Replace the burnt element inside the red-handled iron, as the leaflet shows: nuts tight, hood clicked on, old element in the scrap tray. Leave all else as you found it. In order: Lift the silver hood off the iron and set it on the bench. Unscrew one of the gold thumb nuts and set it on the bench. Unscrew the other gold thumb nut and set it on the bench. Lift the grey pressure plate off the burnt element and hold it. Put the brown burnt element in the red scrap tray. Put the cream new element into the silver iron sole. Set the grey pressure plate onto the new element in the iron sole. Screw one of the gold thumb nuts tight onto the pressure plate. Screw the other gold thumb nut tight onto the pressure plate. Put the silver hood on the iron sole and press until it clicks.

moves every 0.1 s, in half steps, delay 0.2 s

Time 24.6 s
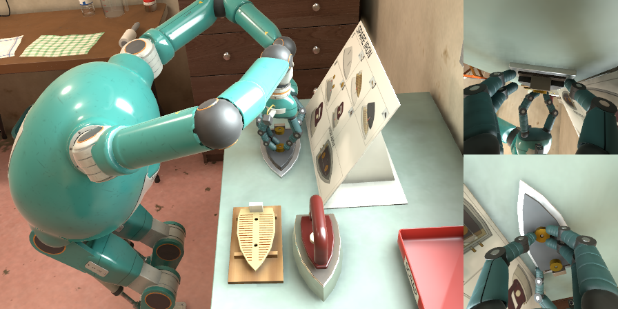C536 R514696525500600500401500516014t500484645i512516646m488515646e484635456 L514701550486561422599511491077t500548645i512453646m488454646e478648654

R500502500499386502500e506518496
R503502499498386499500
R500502500498386499500
R501502498500386500500e503512497
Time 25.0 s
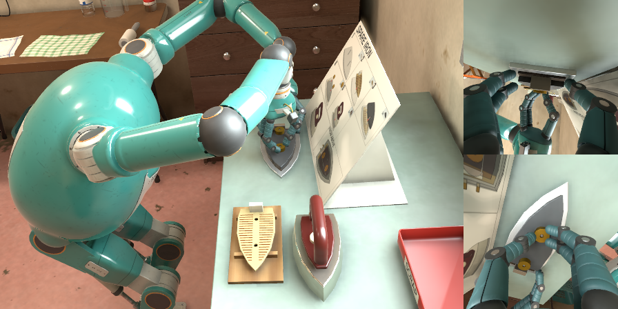C536 R514696525500600500423500436014t500484645i512515646m488514646e485639456 L514701550486561422599511491077t500548645i512453646m488454646e478648654

R501502498499386502500 Lt500488500
R501502498500386500500 Li500520499
R501502498500386500500
R501502498500386500500
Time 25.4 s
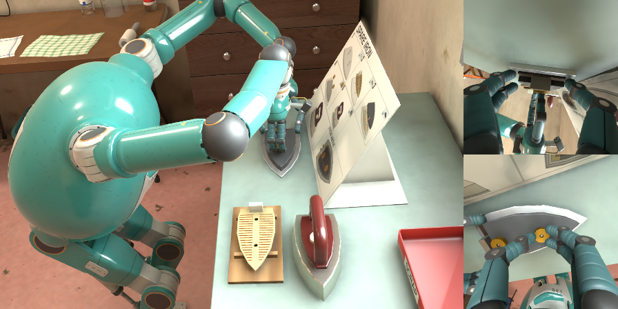C536 R514696525500600500498500400013t500484645i512515646m488514646e486642455 L514701550486561422599511491077t500548645i512453646m488454646e478648654

R503502499498388499500e504510501
R503502499498386499500 Li500520499
R503502499500386500500
R503504499500386500500
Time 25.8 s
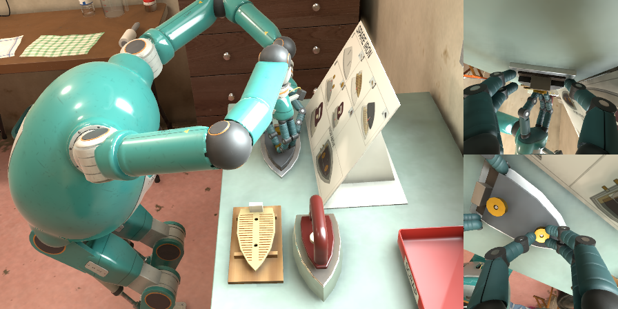C536 R513696525501600501567500425013t500484645i512515646m488514646e487645455 L514701550486561422599511491077t500548646i512453646m488454646e478648654

R503502499498386499500 Lt500487500
R503502499498386499500e503508503
R503504499499386502500 Li500521499
R503502499499388502500
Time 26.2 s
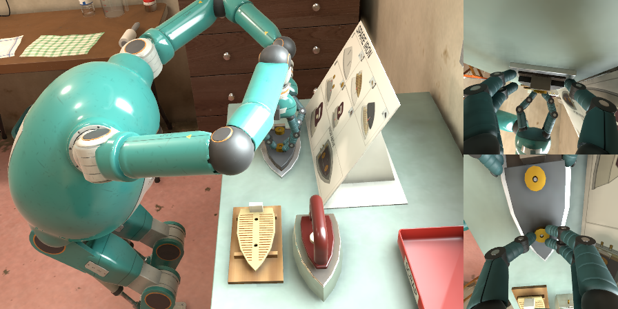C536 R513695525500600500599500512013t500484645i512515646m488514646e488649455 L514701550486561422599511491077t500548646i512453647m488454646e478648654

R503502499500394500500t500512495i500489496m500492497
R502504501500430500500t500504499i500496499m500497499
R500502500500470500500t500499500i500501500m500501500 Lt500487499
R500502500500492500500t500498500i500502500m500502500
